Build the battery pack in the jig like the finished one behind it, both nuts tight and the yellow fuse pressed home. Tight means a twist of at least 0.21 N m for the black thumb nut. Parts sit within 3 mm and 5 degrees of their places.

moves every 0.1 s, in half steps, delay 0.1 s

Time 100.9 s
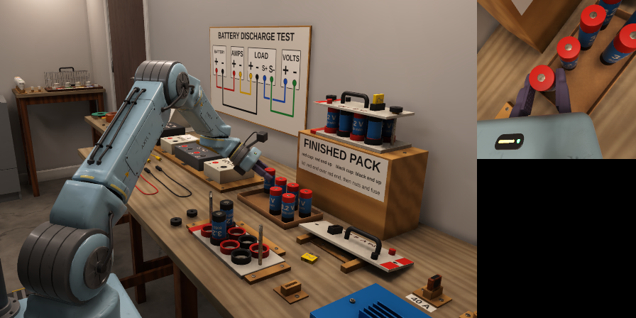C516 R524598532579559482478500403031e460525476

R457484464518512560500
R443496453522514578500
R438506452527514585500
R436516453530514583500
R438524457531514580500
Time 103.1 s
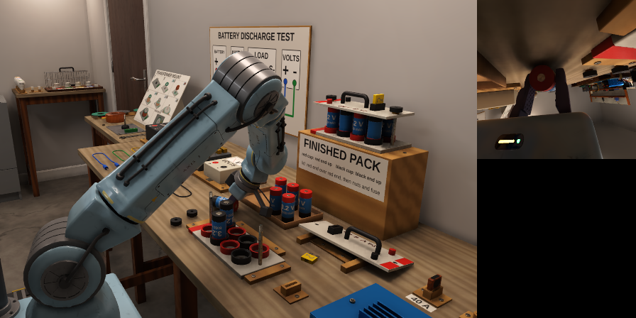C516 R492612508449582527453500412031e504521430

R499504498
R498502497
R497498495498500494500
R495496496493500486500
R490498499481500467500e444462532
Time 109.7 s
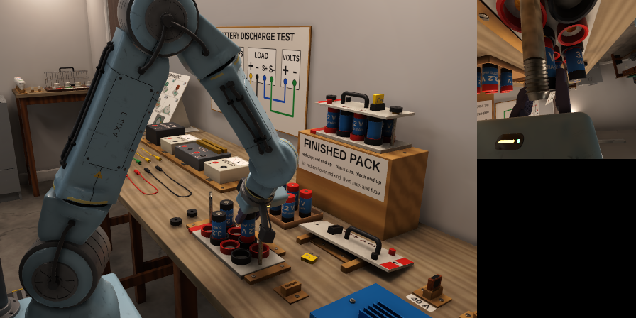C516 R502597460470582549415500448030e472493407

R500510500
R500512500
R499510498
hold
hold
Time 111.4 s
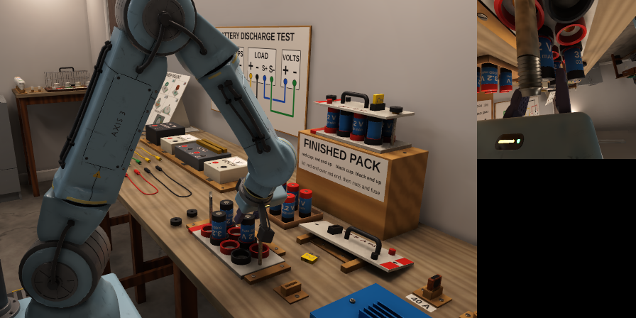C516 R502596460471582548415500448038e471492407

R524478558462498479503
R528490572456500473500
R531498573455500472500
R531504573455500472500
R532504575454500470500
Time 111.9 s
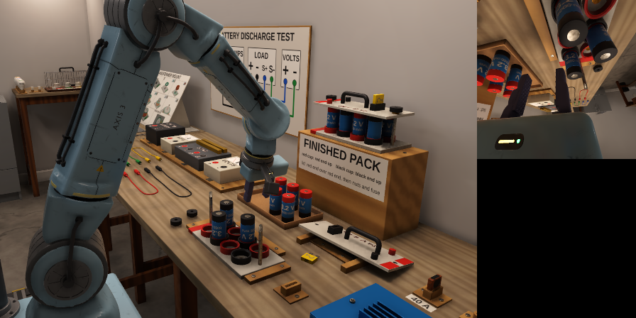C516 R508590474487597519415499447041e466492419

R533504576451500470500
R535504580448500467500
R536504584448498467503
R534502581449498469500
R534502578449500469500
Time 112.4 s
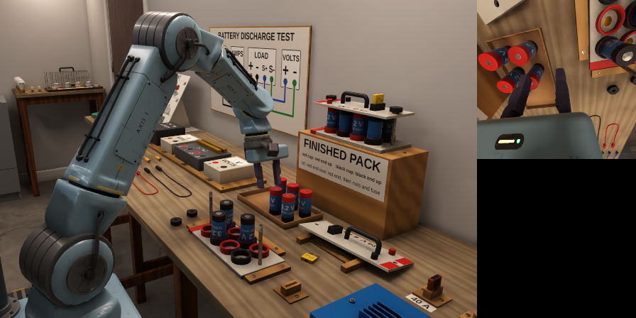C516 R517591496516595475415500447041e469504448

R534504578449500469500
R529504570454500473500
R525506560460500476500
R523504554464500478500
R515508541474500486500
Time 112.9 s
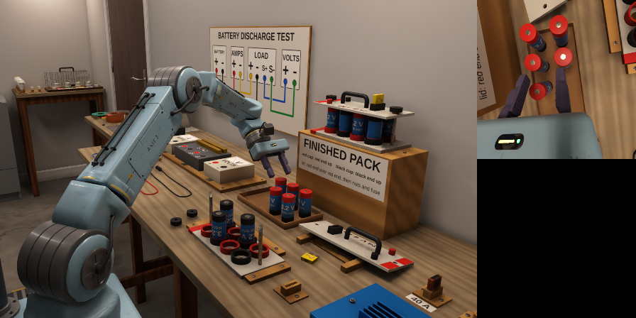C516 R525591515538569439415500448044e467532479

R507512522484498494500
R505508504
R503506501
R502504499
hold
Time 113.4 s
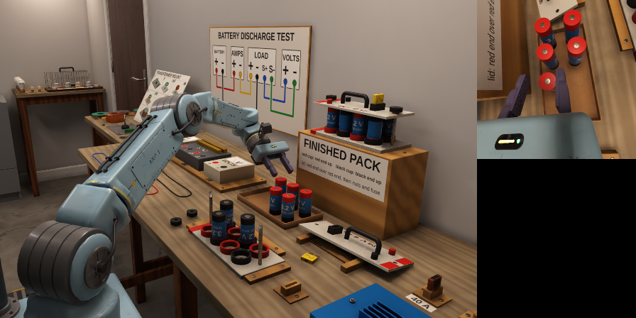C516 R527592521543558431415500447044e466545487

hold
hold
R500510500
R499524498
R501536497
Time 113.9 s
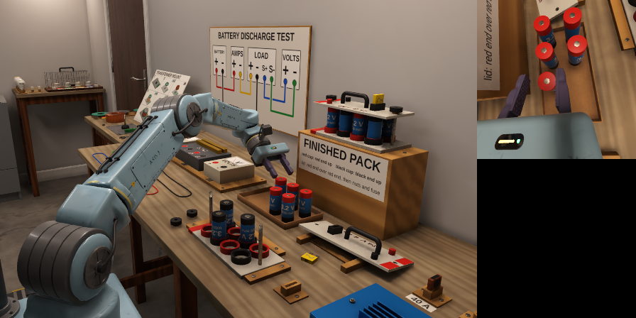C516 R527594521543558431415499447044e466546487

R502540499
R503532501
R504522502500500500482
R504510502
R502502503
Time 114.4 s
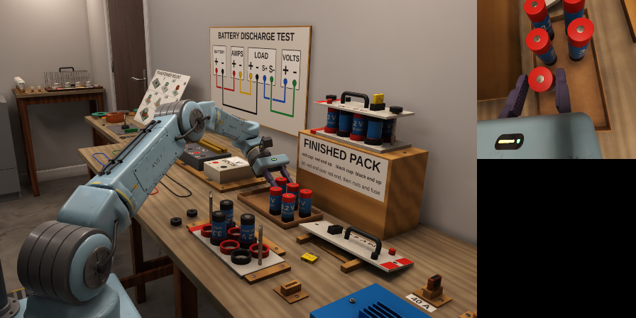C516 R528602521543558431415499447040e467549488

hold
hold
hold
hold
R500500500500500500490
hold
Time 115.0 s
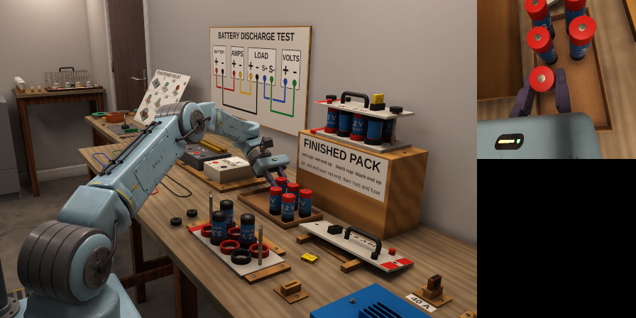C516 R528602521543558431415499447031e467550489

hold
R500492500
R500484500
R496474501503502501500
R487468499508504505500
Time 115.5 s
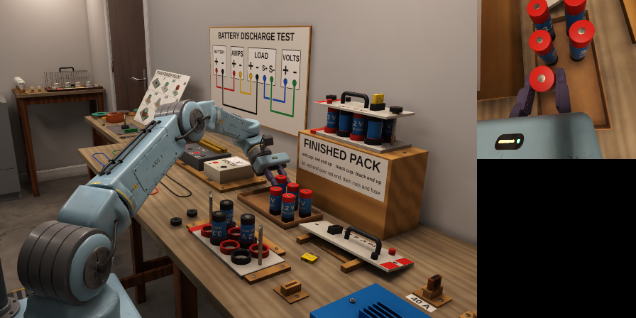C516 R528600521543558431415499447031e467549488

R458470494526506514500
R427478488545512525500
R404486484558514531500
R396498487564516532500
R394502488566518531500
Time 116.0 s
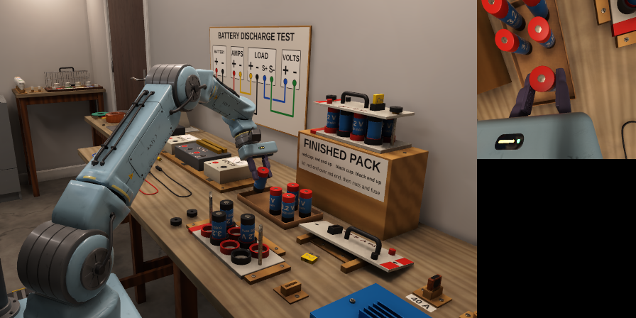C516 R511595519524585454411500454031e466527476

R401504488564516528500
R410506490559516524500
R415508491555514522500
R421514492554512520500
R425518491551512517500
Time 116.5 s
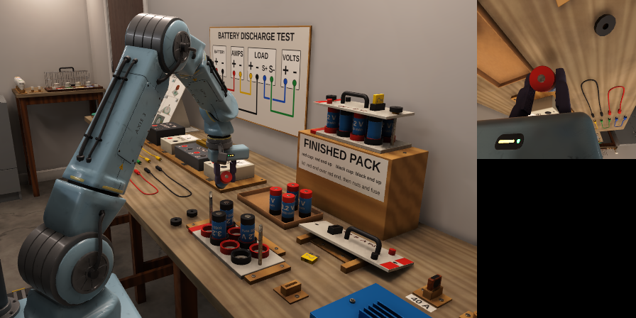C516 R486596516498600505406500467031e464504450

R428518492551512517500
R432522492548512514500e526486445
R442528492543510510500
R448530493540508510500
R461536495529506508500
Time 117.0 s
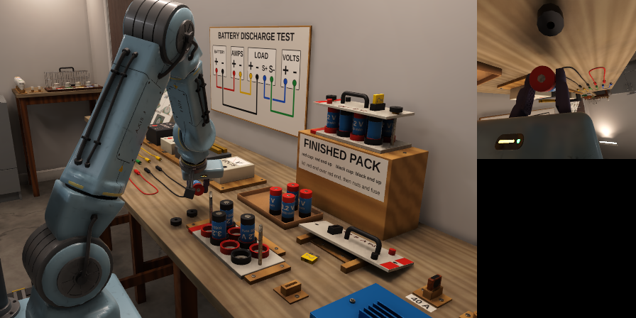C516 R468603514489588547403500477031e468498435

R481540496517504503500
R491538501
R497526499
R500514500
hold
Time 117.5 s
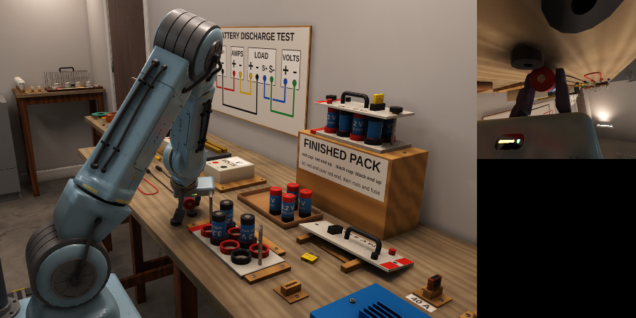C516 R463611513488582556402500479031e480504436

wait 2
R500502500
R500506500
R500506500
R500506500500500500513
R499504498
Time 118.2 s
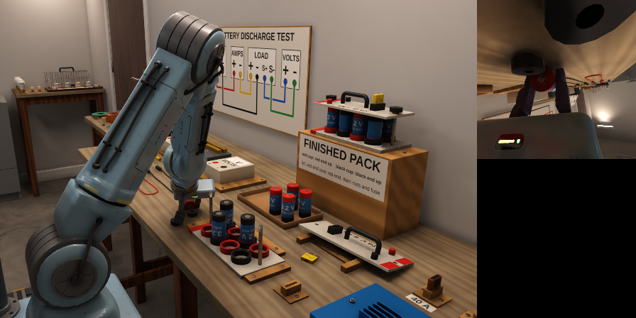C516 R464612513488582556402500479031e481505437

R496500498
R494498499492500498500
R494498502483500497500
R493498504476500496500
R498498504472500494500
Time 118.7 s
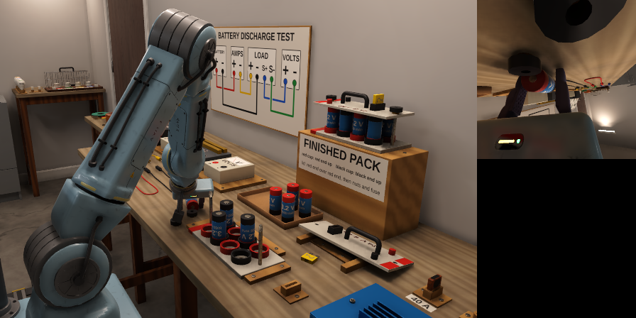C516 R462613513489585551402500479044e475503439

R499500506471500492500e424488537
R501500504472500494500
R502500503471500492500
R498500504471500492500e461508532
R496502505464500492500
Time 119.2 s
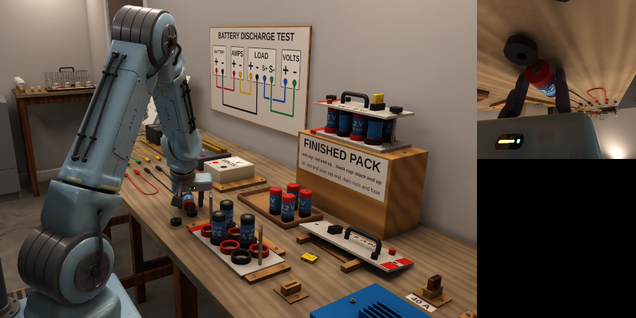C516 R462613514494596527402500479044e457501449

R502502506453500490500
R498500508445500488500
R498500508445500488500
R498500508443500489500
R497500507443500489500e471564576
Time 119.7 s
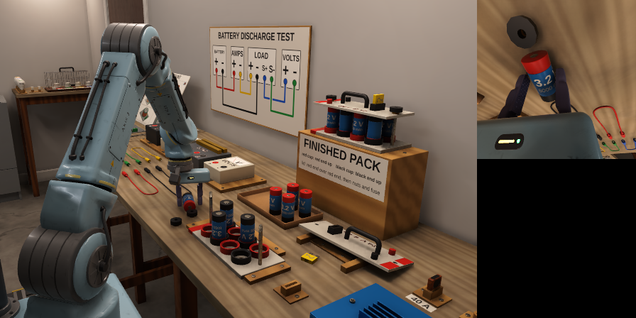C516 R462613516503599485402500480044e448508463

R497500507443500489500
R497500507445500488500e455578574
R499500506446498490500
R495498508447498492500e463588565
R499498506455500493500e472580552
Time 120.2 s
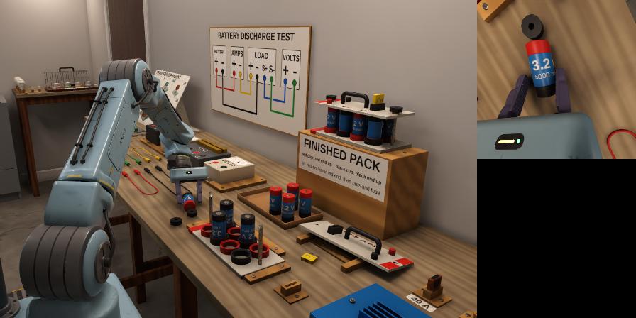C516 R461612518513577438402500479044e439528483

R496500505465500494500
R498500501479500497500
R500502500
hold
hold
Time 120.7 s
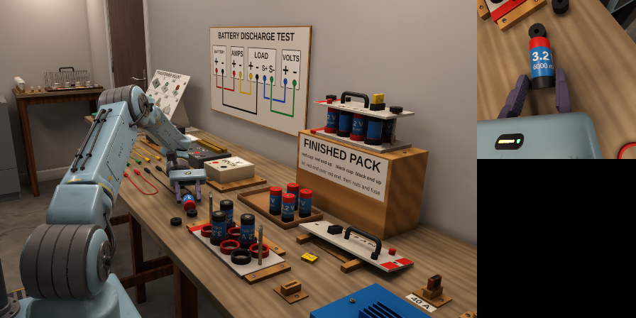C516 R461612519517558420402499479044e435541491

R503504498
R505506497500500500482
R506504498
R504502499
hold
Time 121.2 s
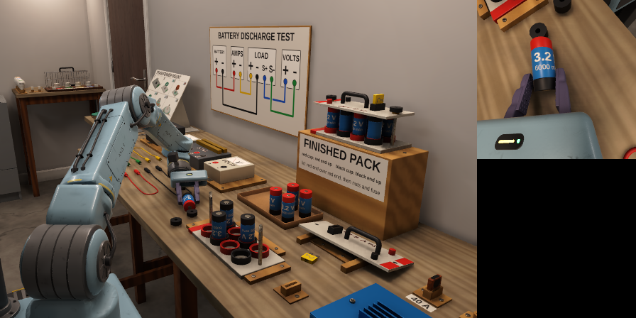C516 R462613519516558420402499479032e435542492

hold
hold
R500494500500500500490
R500486500
R501470497500504500500
